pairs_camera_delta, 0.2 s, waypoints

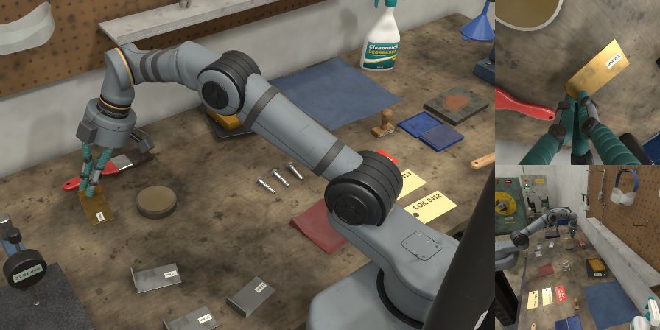R -342 49 1221, -37 80 47, 46 60 -66, 6. Base. Camera 917, 5 -75 -66

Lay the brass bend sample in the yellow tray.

position x=+7 y=-16 z=-4 rotation rx=-0.1 ry=+0.0 rz=-0.1 grip=-6 | base forward=+0 left=+0 turn_left=+0.0
